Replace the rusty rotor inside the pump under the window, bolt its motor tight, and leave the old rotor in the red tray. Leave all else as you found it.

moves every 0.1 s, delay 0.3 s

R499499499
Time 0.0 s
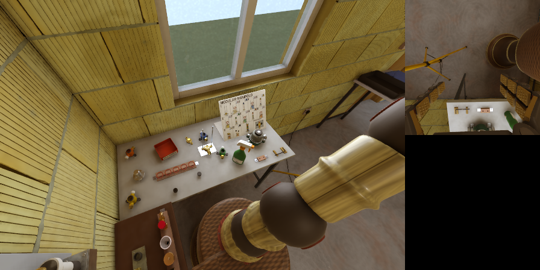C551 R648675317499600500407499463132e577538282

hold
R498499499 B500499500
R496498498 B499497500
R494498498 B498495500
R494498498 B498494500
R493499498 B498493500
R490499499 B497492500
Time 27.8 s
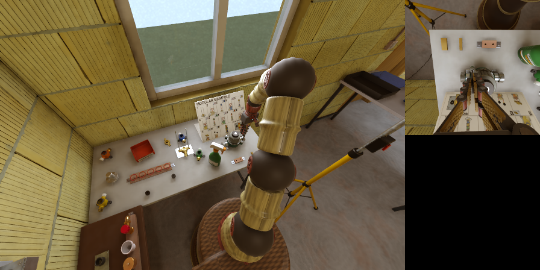C552 R570695407500600500409500460004e554551333

R498498498500484499500
R498498497500479499500
R498498497500476500500
R498498497500476499500
R499498497500479499500
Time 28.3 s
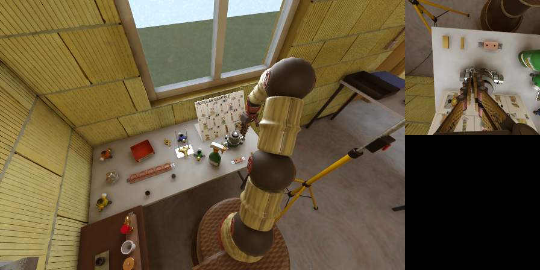C552 R570695407500600500413500451004e554551333

R499498498499487499500
hold
hold
hold
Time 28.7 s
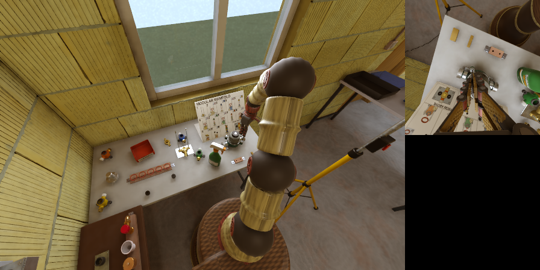C552 R569695406500600500432500427004e554551332

R499498497500491500500
R499498497500480500500
R498498496500471499500
R499497496500468499500
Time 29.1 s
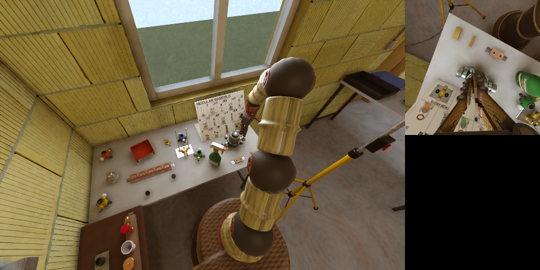C552 R569695406500600499435500424004e554551333

R499489496500477499500
R501479497500489500500
R503466497
R502460497499501500500
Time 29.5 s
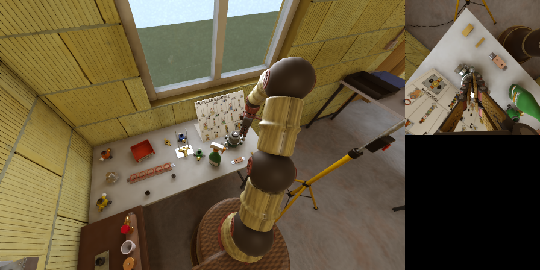C552 R568695405500600500466500406004e553551332

R491461504500511500500
R478470511500523500500
R465482519500533500500
R459492522499538501500
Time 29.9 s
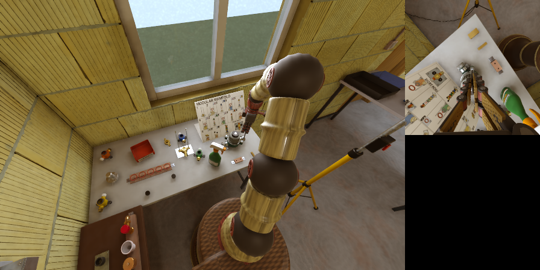C552 R569681405500600500474500404004e551544325

R457499523500540501500
R458500521501540501500
R465505517501535501500
R473511512501528501500
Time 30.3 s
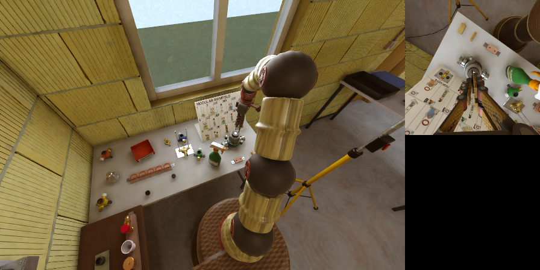C552 R558675412501600499439500421004e547545327

R486518505500516501500
R496521500
R502522498501501500500
R503520498
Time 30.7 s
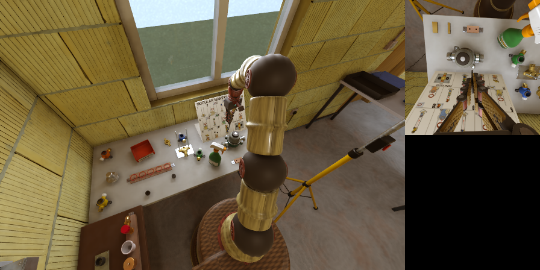C552 R543679420500600499407500462004e541550334

R502517497
R501514497500500500500
R501508498
R500503499
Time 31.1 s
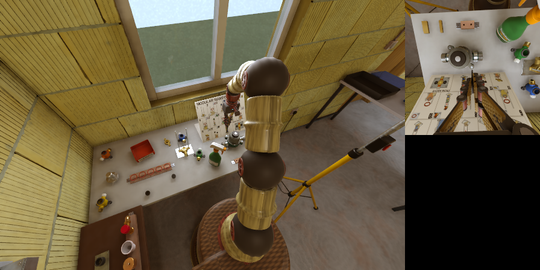C552 R543687420500600500406500465004e541553336

hold
R499499498
R500498498
hold
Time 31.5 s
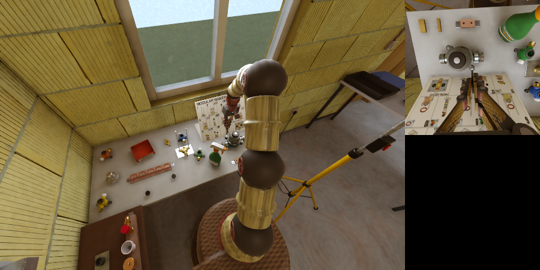C552 R544692419500600499406500465004e541555338

hold
hold
R500500498500503500500
R501501497500506500500
R501502497500506500500
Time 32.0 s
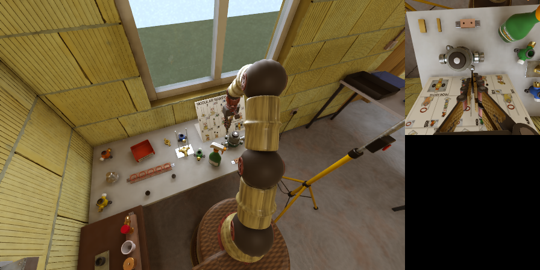C552 R544692419500600499406500465004e541555338

R501501497
R500501498
R499501498500498500500
R499500499500496500500
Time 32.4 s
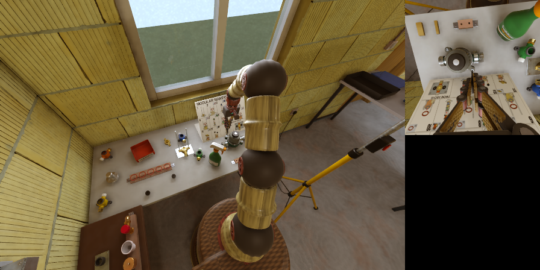C552 R544693419500600499405500470004e542555339

R499500499500494500500
R499500499500493500500
R499500498501493500500
R499499498501495500500
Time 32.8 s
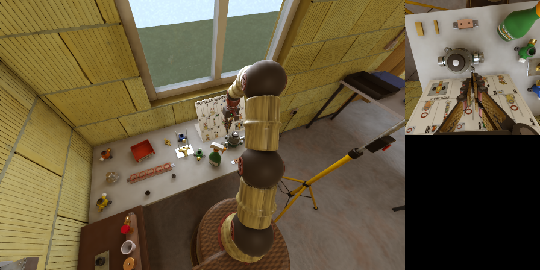C552 R544694419500600499405500467004e542556339

hold
hold
hold
hold
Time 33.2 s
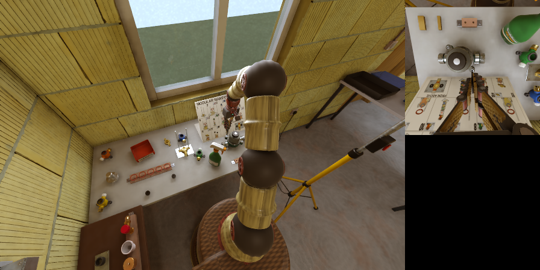C552 R544695419500600500408500460004e542556339

hold
R499498499
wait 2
R498498499500492500500
R498498498500484500500
R498498498501478500500
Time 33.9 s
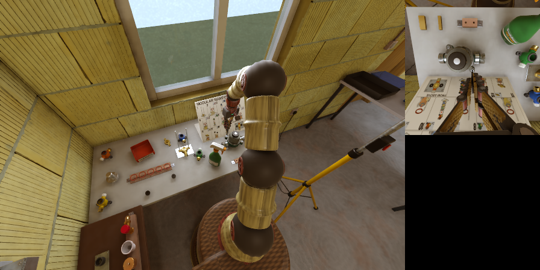C552 R544695419500600499408500460004e541556339

R498498498501476500500
R498498498501476500500
R498498498500479499500
R498498498500487500500
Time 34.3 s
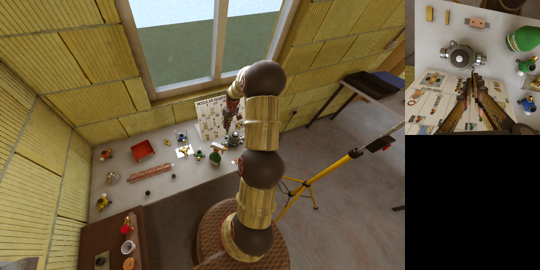C552 R543695418500600499419499442004e541556339

R499498499
hold
hold
R499498498501490500500
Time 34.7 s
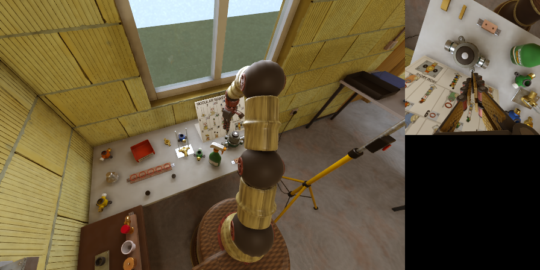C552 R543695418500600499436499424004e541556339

R498497497501479500500
R497493497501469500500
R497486497501467500500
R495469499500477500500
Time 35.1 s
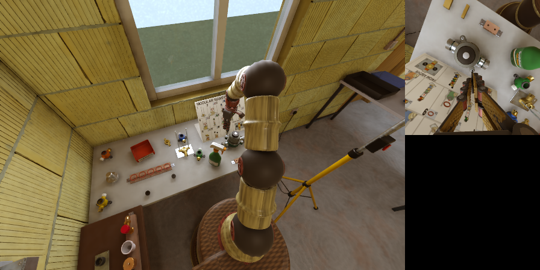C552 R543695418500600499443499418004e541556339

R496457497500492500500
R501455490500503500500
R510465477500508500500
R519480465499511500500
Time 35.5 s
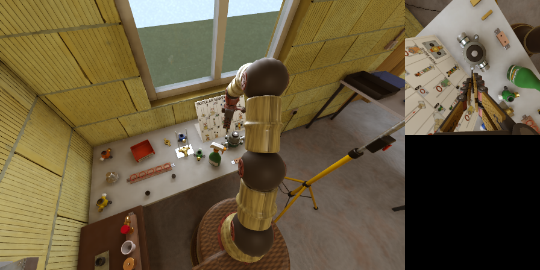C552 R541687417500600500476500403004e540553335

R524492458499513500500
R527499455499514500500
R527499456500514500500
R527499456499514499500
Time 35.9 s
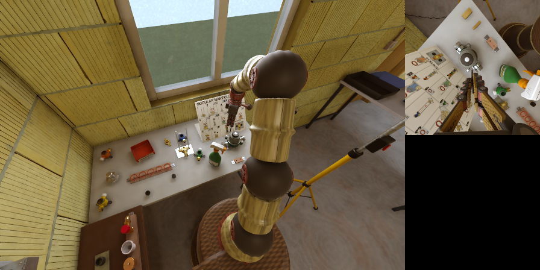C552 R548675406500600500462500407004e543542322

R526500455499514499500
R523505459499513499500
R519513466500510500500
R512523479499506500500
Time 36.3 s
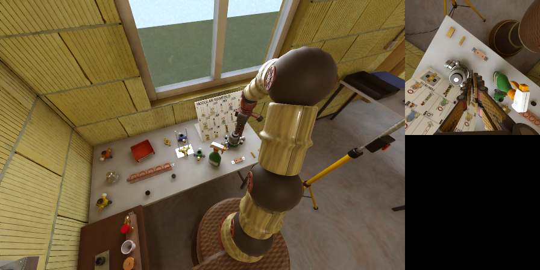C552 R558676388500600500445500417004e546536310

R505530492
R500534499
R499535500
R499533498
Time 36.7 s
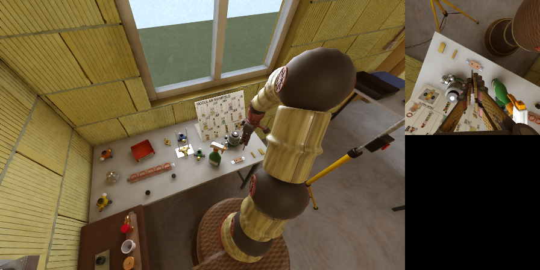C551 R564683380499600500437499423004e548536309

R500532497
R500526498
R499519499
R499510499
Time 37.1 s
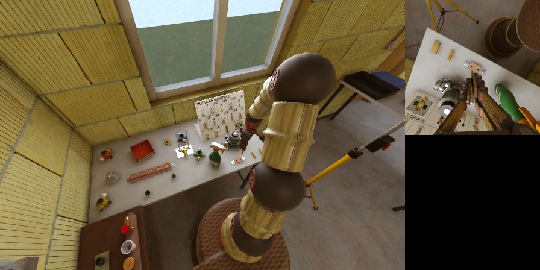C552 R564699379500600499437499423004e551544320

R499504498
hold
hold
hold
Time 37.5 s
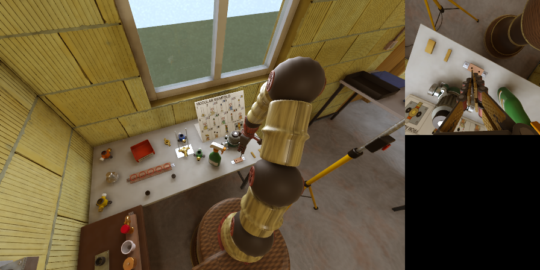C552 R564705379500600499437499423004e552547324

hold
R501502499
R502505498
R502506497
R502505498
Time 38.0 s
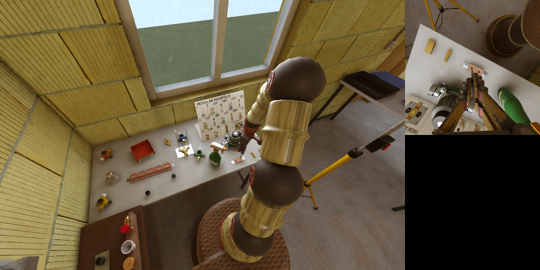C552 R564705379500600499437499423004e552547324

R501503498
R500502498
R499502498
R499502499
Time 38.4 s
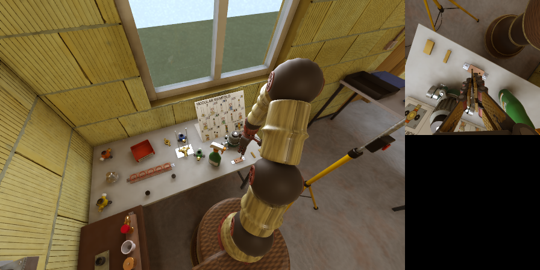C552 R565708379500600499437499423004e553548326

hold
R500499499
hold
hold
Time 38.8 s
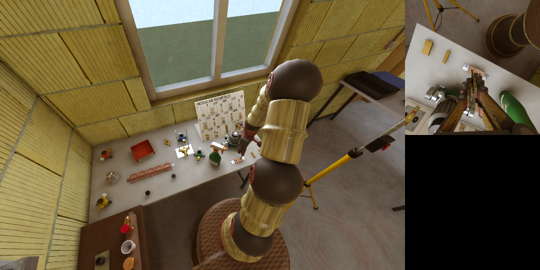C552 R565710379500600499437499423004e553549327

R499500499
R499502499
R499503499
R500503499
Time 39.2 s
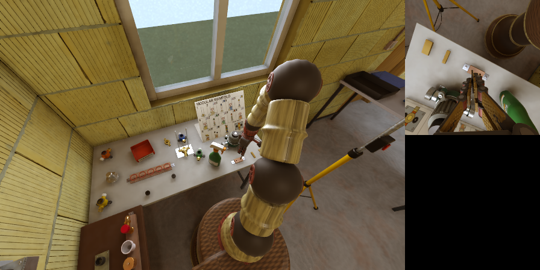C552 R565710379500600499437499423004e553549327

hold
hold
hold
hold
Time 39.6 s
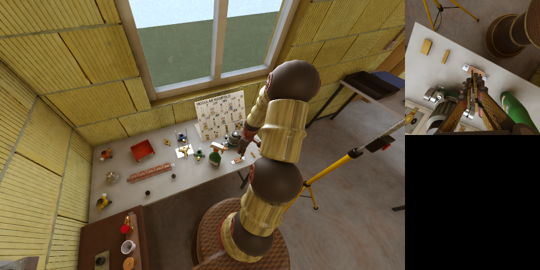C552 R565711379500600499437499423004e554550328

R499499499501500500538
hold
hold
hold
hold
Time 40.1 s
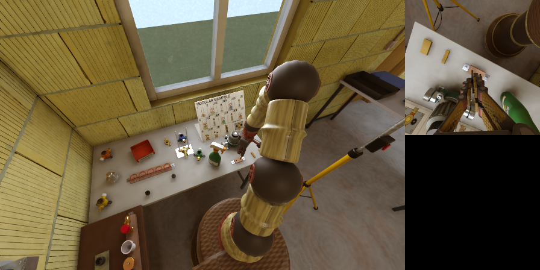C552 R565712379500600500437500423004e554551328

hold
hold
hold
hold
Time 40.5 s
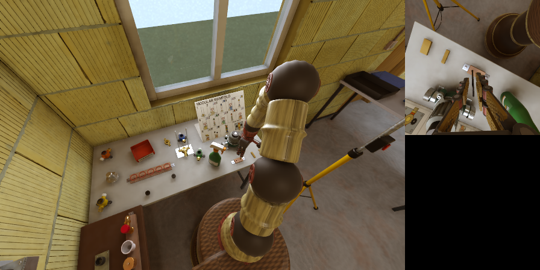C552 R565712379500600500437500423023e554551328

hold
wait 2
R500490499500500500482
R500481498500499499500
R499471496502495497500
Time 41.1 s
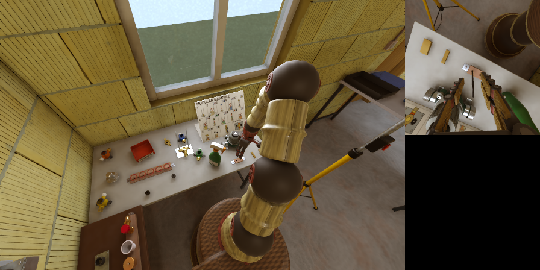C552 R565712379500600500437500423044e554551328

R498467493505490495500
R498474490507484492500e486480475
R498485488508480489500
R497493488509478487500
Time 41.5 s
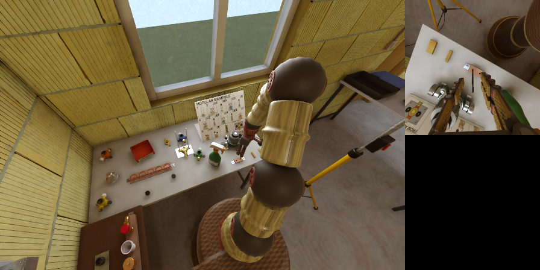C552 R564702377503600503442505418042e551544320

R496494489508478487500
R496494488507480487500
R498494489506481486500
R498494489506481486500
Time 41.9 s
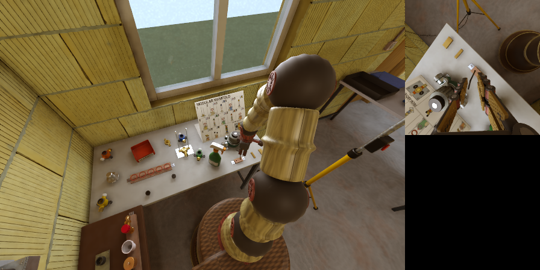C552 R564699374515598516466520408026e547540313

R498494488505480484500
R497495485505477479500e488513466
R497495484505475475500
R495498485504473471500e488514484
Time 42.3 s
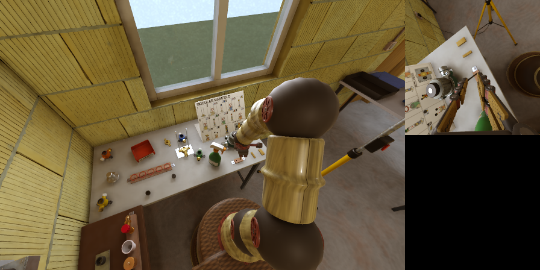C551 R563697370527592530497532405026e542543298

R495500487504473468500
R494509492504477466500
R493517497505481467500
R492525502505485469500
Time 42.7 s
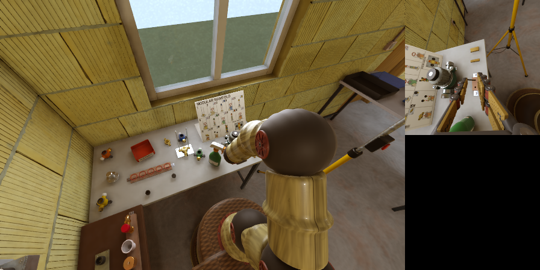C551 R562695365544576548542530414026e537548286

R492529505505489472500
R493531506505491473500
R494531505504493473500
R496529505504495475500
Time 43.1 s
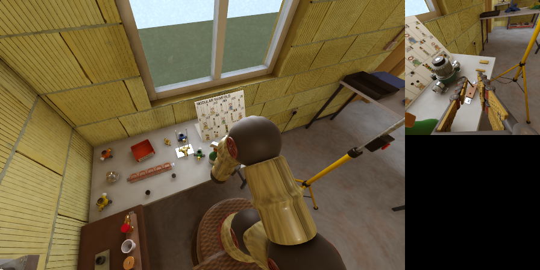C551 R559703365558549565571509430026e528563297

R499526507503496478500
R505518510502498485500e488546531
R511509512501499493500e499524530
R514503514e507509527
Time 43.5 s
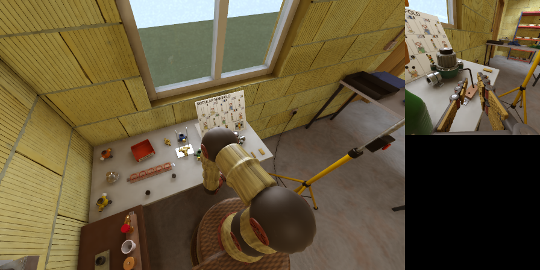C551 R556715368565522573576486437026e514591314

R515502512
R513502511
R511502511
R507500507
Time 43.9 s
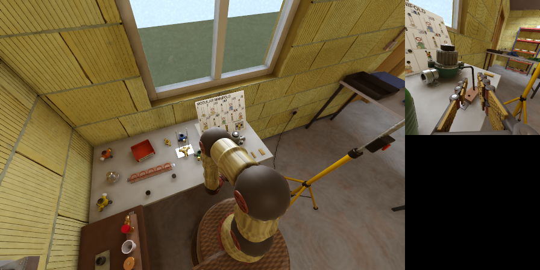C551 R561720373566515574575479438026e514605326

hold
R501499499
Re498500509
R501499499
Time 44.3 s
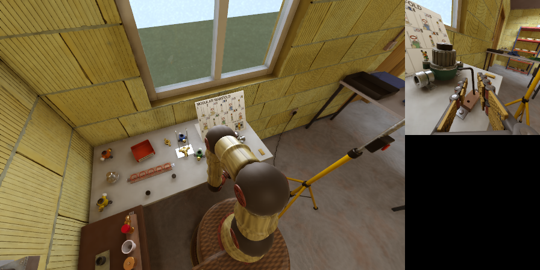C551 R563721377566515574575479438026e517606328

hold
R501498500500500500500
hold
R500498499500500500474
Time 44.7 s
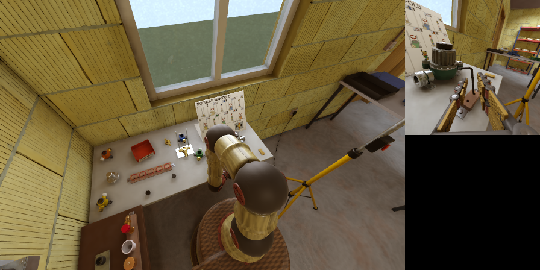C551 R563721376565515574575479438026e517606329

hold
hold
R501499500
hold
hold
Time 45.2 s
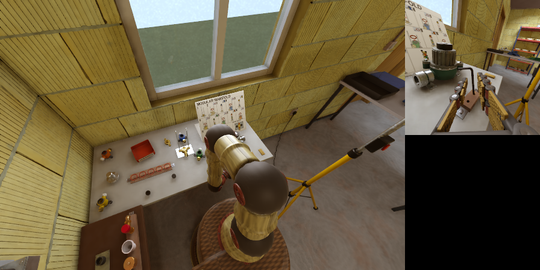C551 R563720376565515574575479438024e517605329

hold
hold
hold
hold
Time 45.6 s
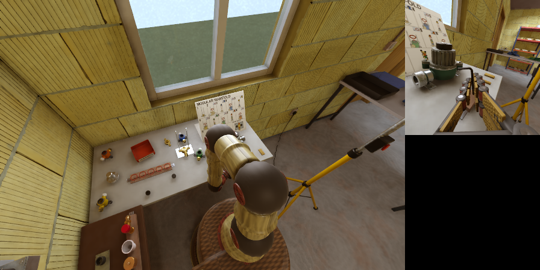C551 R563721377566515574575479438006e517605329

hold
hold
R499493500
R498486501
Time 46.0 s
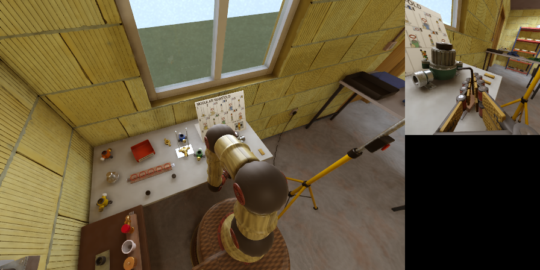C551 R563721377566515574575478438005e517605329

R499477501500500501500
R504473499498501502500
R520476495493505506500
R534482492487509511500
